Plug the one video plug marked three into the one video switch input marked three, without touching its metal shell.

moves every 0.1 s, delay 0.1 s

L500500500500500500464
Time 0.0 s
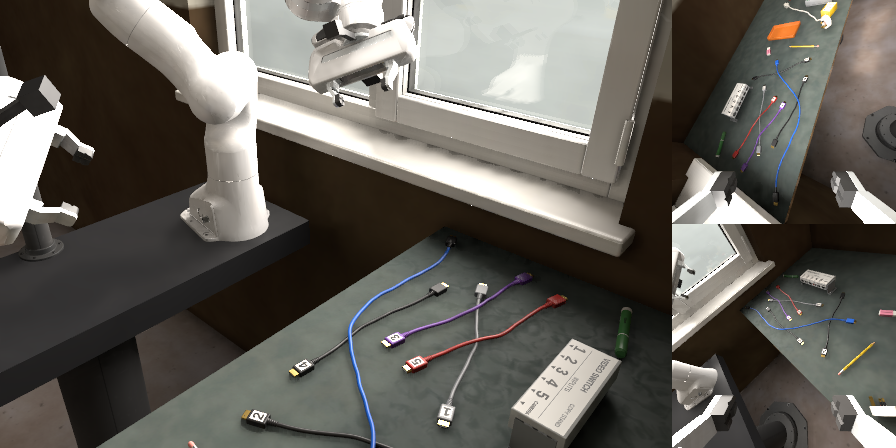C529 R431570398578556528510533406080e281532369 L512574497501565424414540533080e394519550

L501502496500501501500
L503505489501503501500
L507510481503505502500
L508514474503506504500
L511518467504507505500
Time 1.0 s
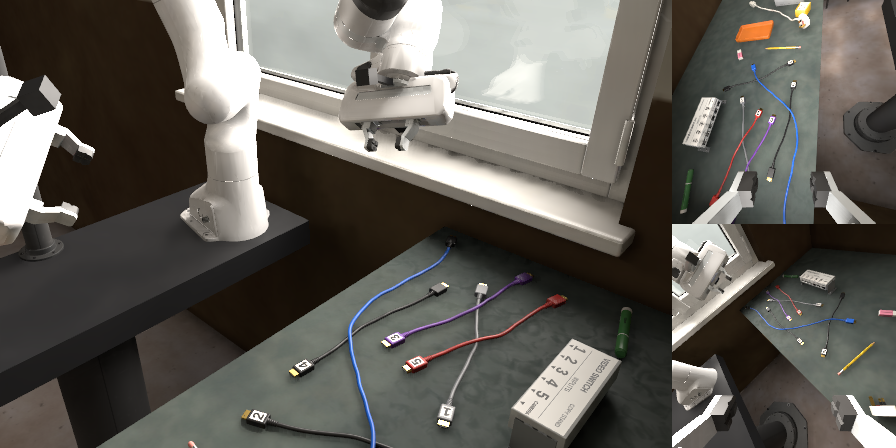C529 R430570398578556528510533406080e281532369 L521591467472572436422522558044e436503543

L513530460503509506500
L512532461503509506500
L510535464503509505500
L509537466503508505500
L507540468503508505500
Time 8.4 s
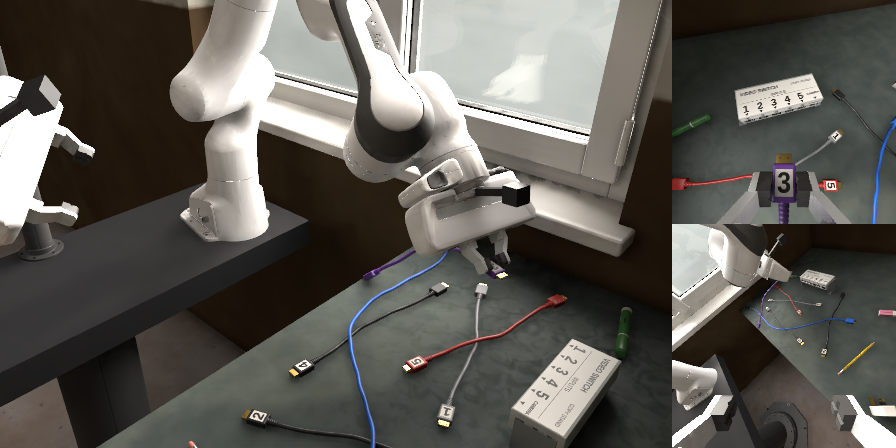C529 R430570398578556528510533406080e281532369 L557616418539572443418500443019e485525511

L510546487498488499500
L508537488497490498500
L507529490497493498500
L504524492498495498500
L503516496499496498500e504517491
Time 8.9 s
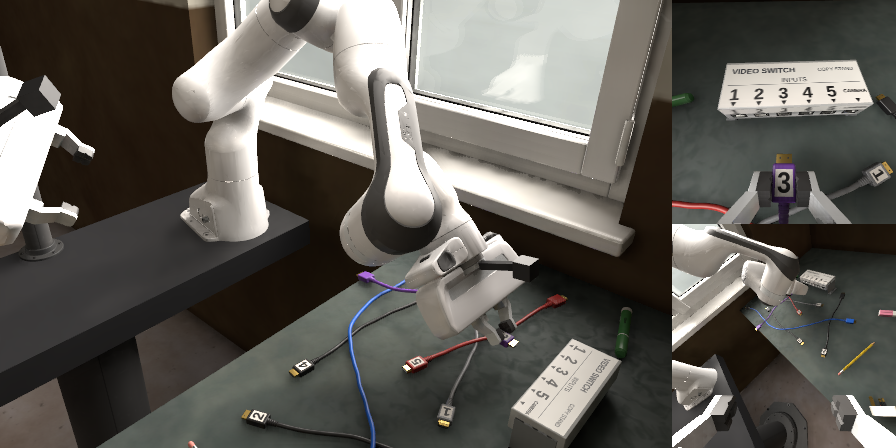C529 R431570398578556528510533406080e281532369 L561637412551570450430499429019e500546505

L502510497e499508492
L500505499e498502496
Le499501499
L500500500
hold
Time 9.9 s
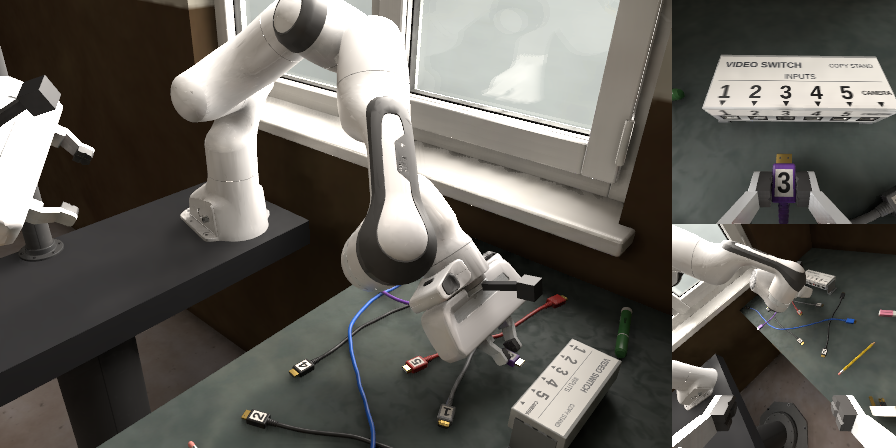C529 R431570398578556528510533406080e281532369 L563641409554568451433500426019e499551500

L511499490
L508499492
L506499494
L504500496
L503500497
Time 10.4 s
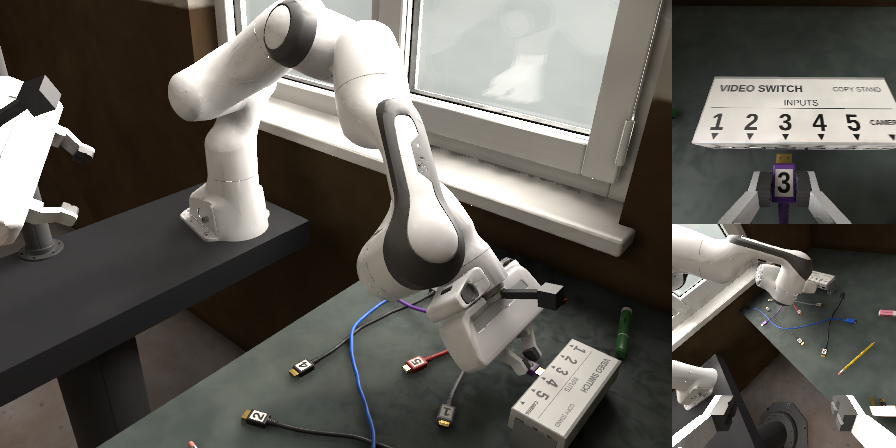C529 R431570398578556528510533406080e281532369 L568641405554568451432500426019e496553496

L502500498
L502499498
L503499497499500500500
hold
hold
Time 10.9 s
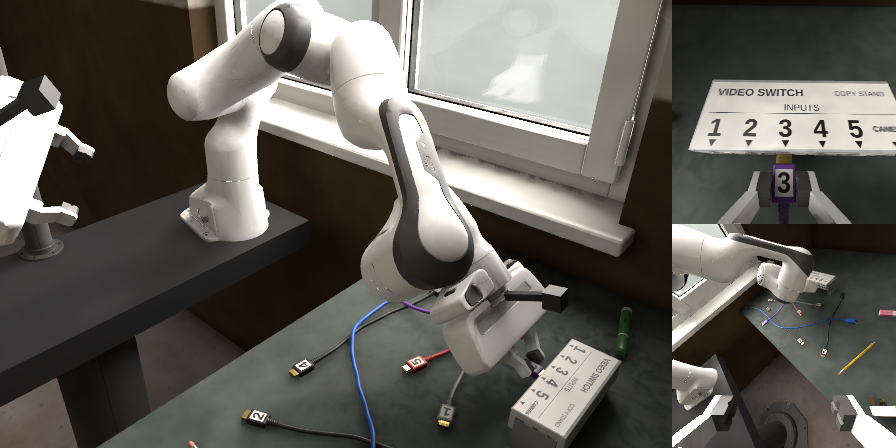C529 R430570398578556528510533406080e281532369 L569641404554568451433500426019e495554495

hold
hold
L501499498500500499500
L500499499500500500500
hold
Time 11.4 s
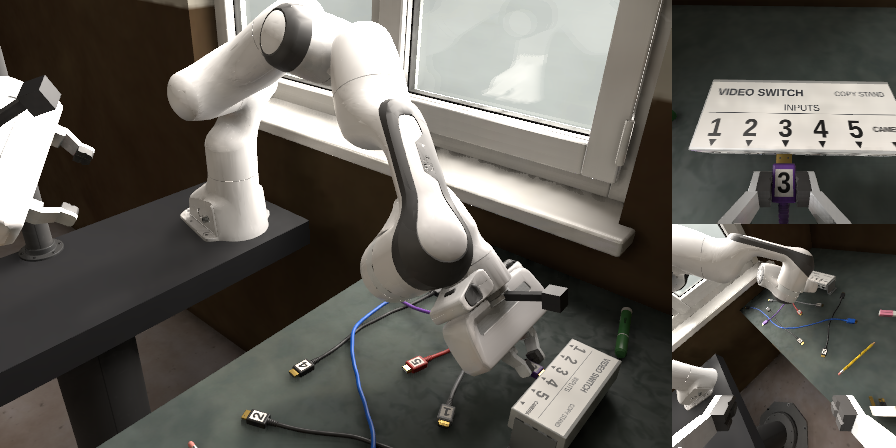C529 R431570398578556528510533406080e281532369 L569641404554568451433500426019e495554495

L500500500500500500500
L501500499
L501499498
L502500498
L502499498
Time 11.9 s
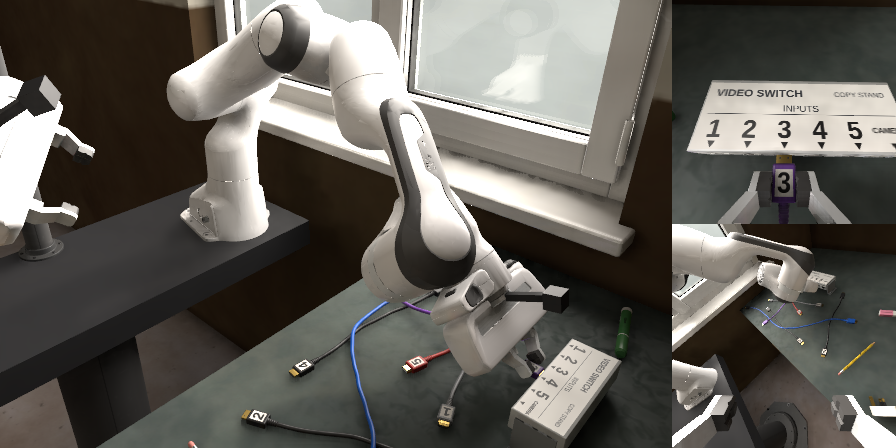C529 R431570398578556528510533406080e281532369 L569641403554569451433500426019e495554494

L502499498
hold
hold
L503499497
L505499496
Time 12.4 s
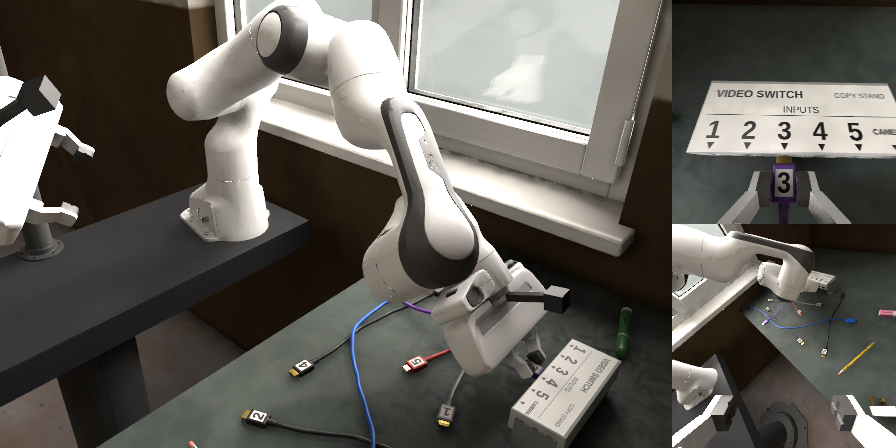C529 R430570398578556528510533406080e281532369 L569641403554569451433500426019e494554493

L505499495
L506499494
L506499494e493504492
L505499495
hold
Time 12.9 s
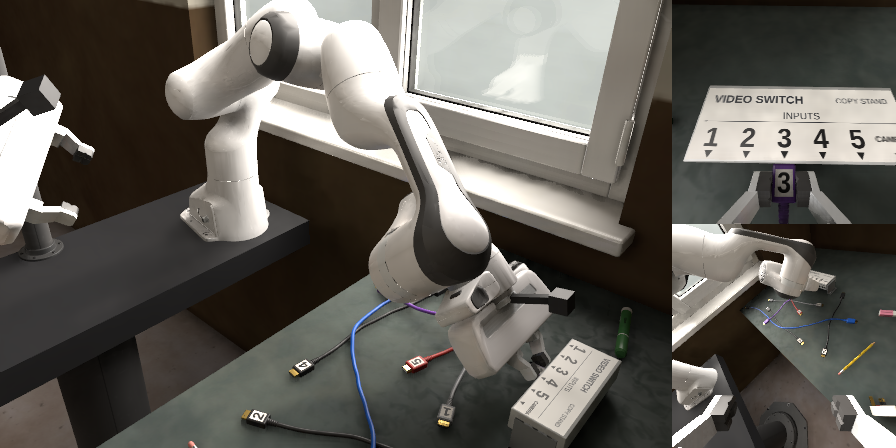C529 R430570398578556528510533406080e281532369 L570641402553569452433500426019e491555491

hold
L503499497
L501499498
L500499500
L499499500
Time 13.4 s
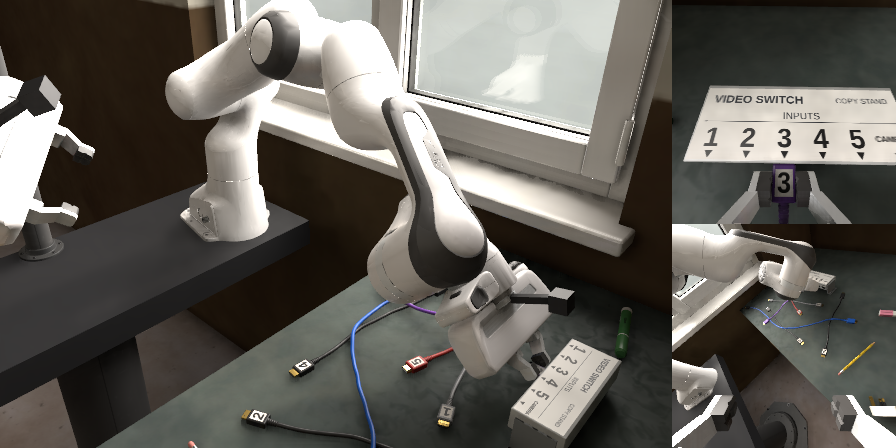C529 R431570398578556528510533406080e281532369 L570641402554569451433500426019e492554491

hold
hold
L500500500
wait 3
L500500500500500500517
hold
hold
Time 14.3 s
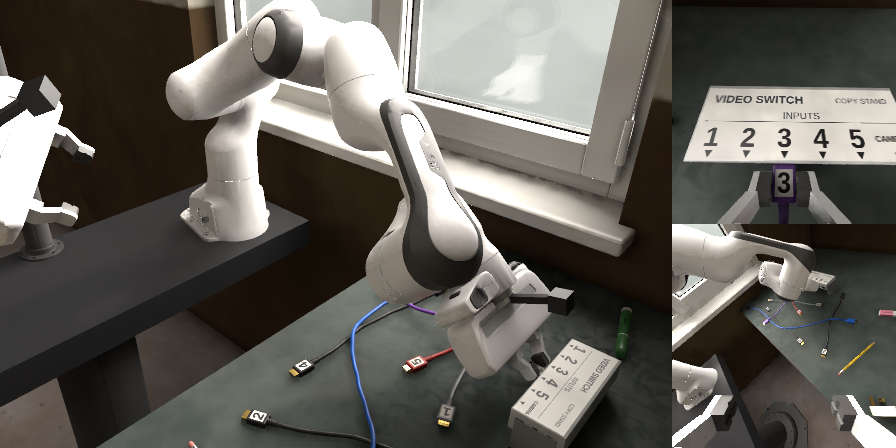C529 R431570398578556528510533406080e281532369 L570641402554568451433500426019e493554492

hold
hold
hold
L500500500500500500508
L498495502
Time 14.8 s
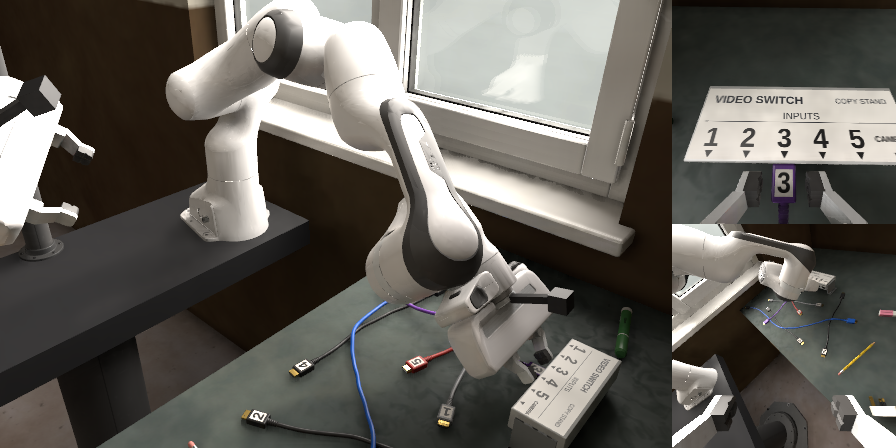C529 R431570398578556528510533406080e281532369 L570641402554568451433500426044e493554492

L496488504
L493477506
L490471509
L485464514
L480461519
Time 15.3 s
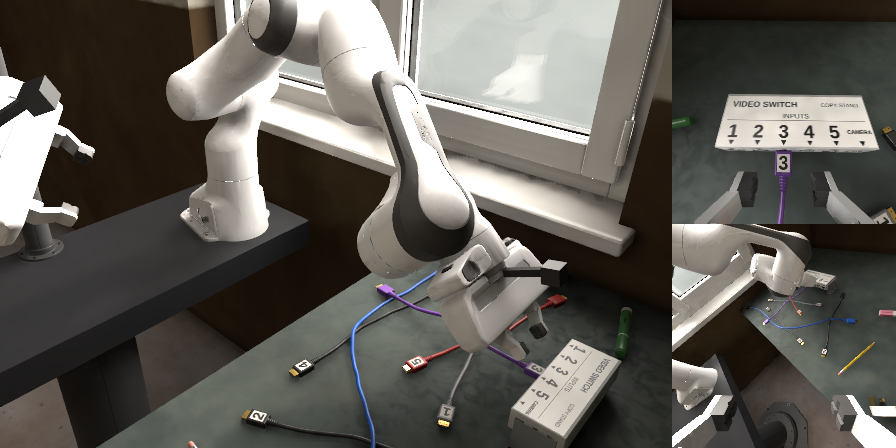C529 R431570398578556528510533406080e281532369 L567630406554568451433500426044e491546496

L480464519
L483472517
L488482513
L491488509
L495494504
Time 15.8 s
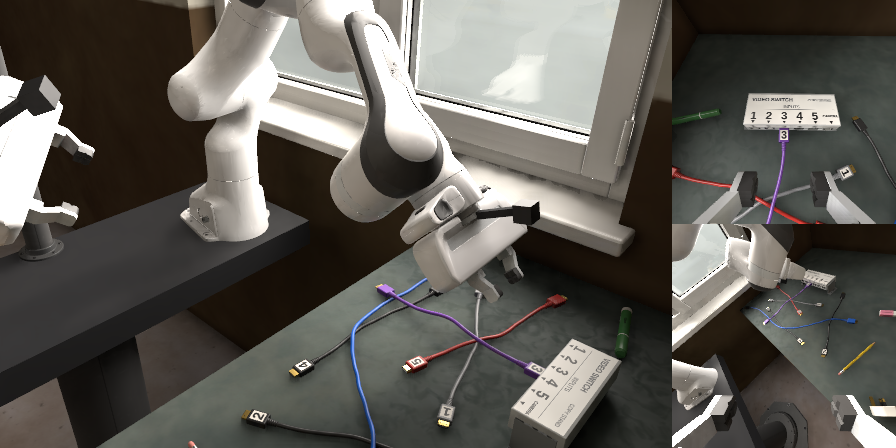C529 R430570398578556528510533406080e281532369 L558614414554568451433500426044e484529505

hold
hold
L500501501
hold
hold
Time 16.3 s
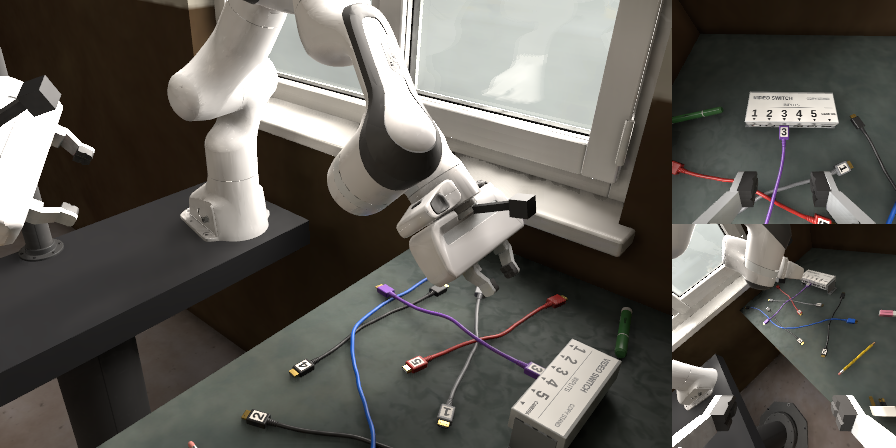C529 R431570398578556528510533406080e281532369 L557614414554568451433500426044e483528506

hold
hold
hold
hold
hold
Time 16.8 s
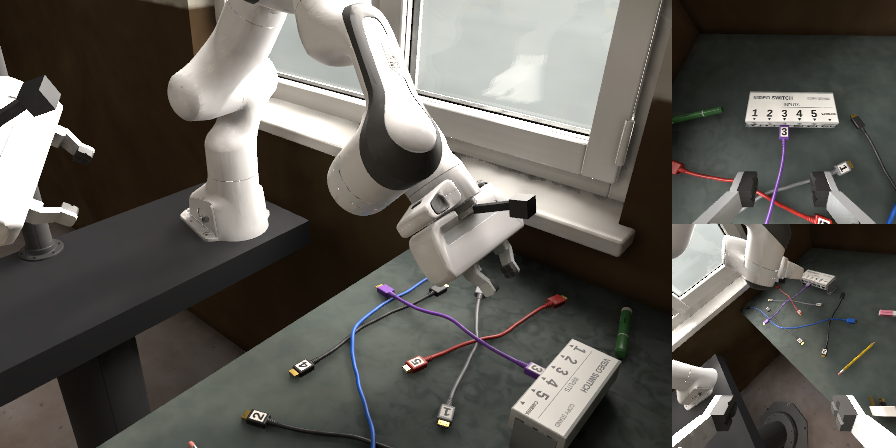C529 R431570398578556528510533406080e281532369 L557614414554568451433500426044e483528506

done
